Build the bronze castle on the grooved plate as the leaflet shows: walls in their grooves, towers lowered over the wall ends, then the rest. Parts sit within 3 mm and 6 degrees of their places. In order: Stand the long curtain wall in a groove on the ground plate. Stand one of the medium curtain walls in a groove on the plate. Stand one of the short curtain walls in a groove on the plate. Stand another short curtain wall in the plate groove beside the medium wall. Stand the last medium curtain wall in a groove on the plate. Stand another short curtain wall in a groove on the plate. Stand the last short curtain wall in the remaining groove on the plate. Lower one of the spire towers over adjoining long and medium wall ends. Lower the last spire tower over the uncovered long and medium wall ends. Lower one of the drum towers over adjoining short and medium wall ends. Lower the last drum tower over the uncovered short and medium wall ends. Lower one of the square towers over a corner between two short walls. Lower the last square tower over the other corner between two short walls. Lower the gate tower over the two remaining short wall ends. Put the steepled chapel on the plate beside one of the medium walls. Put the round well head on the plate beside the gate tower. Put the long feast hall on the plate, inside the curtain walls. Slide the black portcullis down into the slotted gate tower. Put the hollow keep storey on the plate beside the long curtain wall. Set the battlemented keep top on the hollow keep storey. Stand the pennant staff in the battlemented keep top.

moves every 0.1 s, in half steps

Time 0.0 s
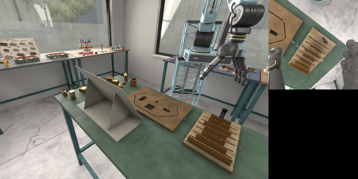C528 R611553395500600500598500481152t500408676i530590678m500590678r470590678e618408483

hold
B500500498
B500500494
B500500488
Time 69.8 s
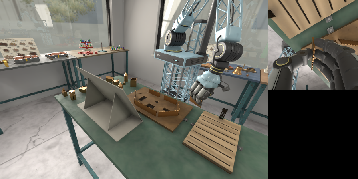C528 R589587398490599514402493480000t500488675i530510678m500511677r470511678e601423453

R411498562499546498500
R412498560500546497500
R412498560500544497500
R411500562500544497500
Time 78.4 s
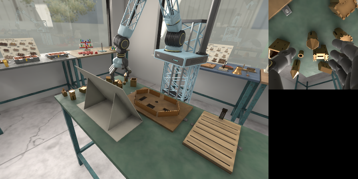C528 R469590476492598520403497478084t500446676i530553678m500553678r470553678e529421477

R500540500t500507500i500488500m500488500r500488500
R500538500t500508500i500488500m500488500r500488500
R500532500t500510500i500488500m500488500r500488500
R500526500t500512500i500488500m500488500r500488500
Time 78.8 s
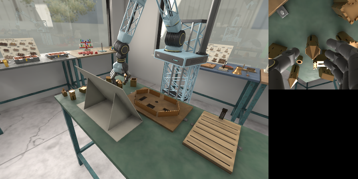C528 R469597476492598520403497478064t500453676i530540678m500541678r470541678e524426473

R500518500t500512500i500488500m500488500r500488500
R501512502t500512500i500488500m500488500r500488500
R500506500t500512500i500488500m500489500r500489500
Rt500512500i500489500m500489500r500489500
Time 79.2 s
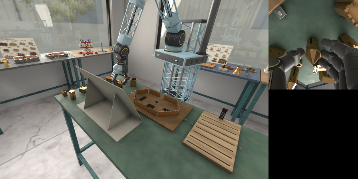C528 R469601476492598520403497478035t500468676i530525678m500526678r470525678e522428472

Rt500512500i500495500m500501500r500495500
Rt500499500i500496500r500495500
Rt500506497i500499499m500495498r500499499
Rt500513495i500494498m500487497r500495498
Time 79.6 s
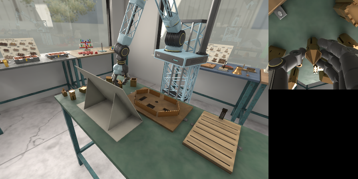C528 R469601476492598519403497478033t500471677i530519678m500527678r470519678e522428472

Rt500524490i500490496m500484496r500491496
Rt500525490i500490496m500484495r500491496
Ri500492497m500481494r500492497
Rt500519493m500477493r500496499
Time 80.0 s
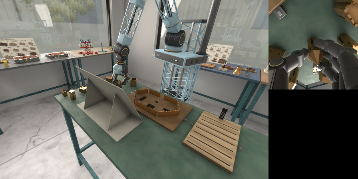C528 R469601476492598519403496478029t500478674i530509674m500530679r470510674e522428472

Ri500498500m500473492
Rm500472491
Rt500518493i500499500
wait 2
R500502500
hold
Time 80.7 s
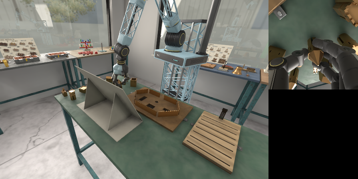C528 R469601476492598519403496478028t500478674i530506674m500530679r470508674e522428472

hold
R500482497500496500500
R502464493499490498500
R512458477496468493500t500517494r500498500
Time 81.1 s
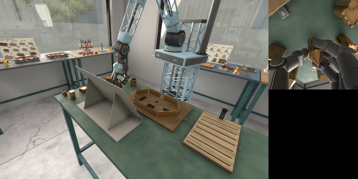C528 R470597474492598518404497471028t500479674i530506674m500530680r470508674e524426474

R523462459495446488500
R526470448495436488500t500518493i500499500m500471490
R527478445494432490500
R527482445492430491500
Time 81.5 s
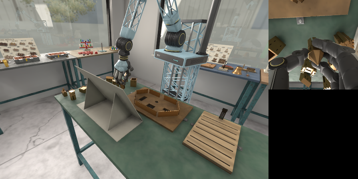C528 R476592463493599511429503430029t500478675i530506674m500530680r470507674e525420483

R526482448492432491500i500499500m500470490r500498499
R528482447491432492500
R527482445491432492500
R525480446490430495500t500517493
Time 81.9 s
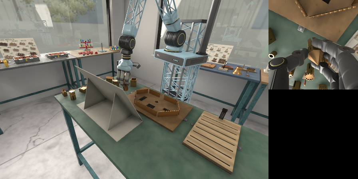C528 R481589453495600503467501405028t500478675i530505673m500530680r470506673e523418490

R525480446490430498500t500516494m500471490r500501501
R528482447490432498500
R528484447490432501500
R526484448489432502500
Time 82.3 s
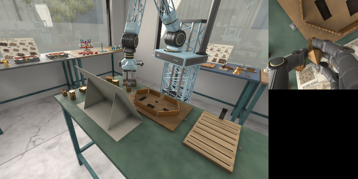C528 R487585439496600493526495404029t500478675i530505673m500530680r470506674e520417496

R528482447490432504500t500515495i500501501m500472491
R526482448490432504500m500473491r500501501
R526482448490432506500t500514495i500502501
R526482448488432508500m500475492r500502501
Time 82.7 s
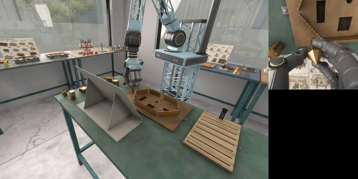C528 R493582428497599485571491430029t500477676i530506674m500529680r470507675e516418500

R528484449488434508500t500513495i500502500m500478492
R521500458491446508500t500512496i500502501m500478493
R515514468492460507500m500476492r500502500
R511520482495478504500t500511496
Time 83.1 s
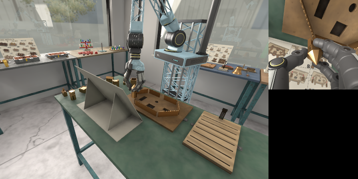C528 R498584419499598478592492461029t500476676i530508675m500529680r470509675e511422501

R503518497
R500510503
R501502502
Rt500514495
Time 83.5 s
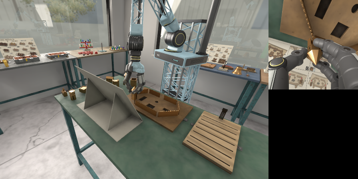C528 R498586419499598478592493462029t500475676i530508675m500528680r470509675e510423499

Rt500515495i500499499m500476491r500499500
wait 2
R501498502499500498500
R504500502500500497500
R504502502
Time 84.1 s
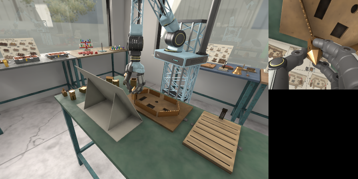C528 R498587419499597478592492461029t500476676i530507674m500528680r470509675e509424499

R503504500500500497500
R503506500
R500506500
R500506500
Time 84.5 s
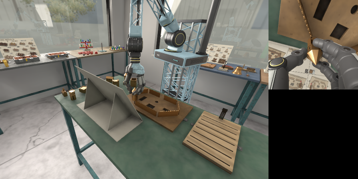C528 R498589419501598478592491461029t500476676i530507674m500528680r470509675e508425498

R501506502
R501508502
R501508502
R500508500
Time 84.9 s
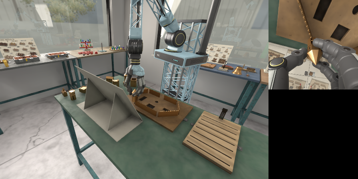C528 R498591419501598478592491461029t500476676i530507674m500528680r470509675e507427496

R500506500
R501506502
R501506502
R500506503
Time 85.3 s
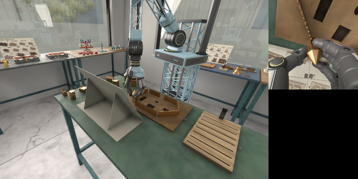C528 R499593419501598478592491461029t500476676i530507674m500528680r470509675e507428494

R498506501
R500508500
R500508500
R501506502
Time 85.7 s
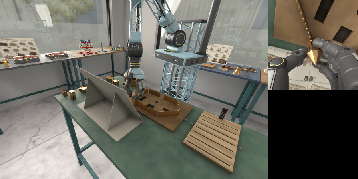C528 R498596419501598478592491461029t500476676i530507674m500528680r470509675e506429493

R501506502
R501504502
hold
hold
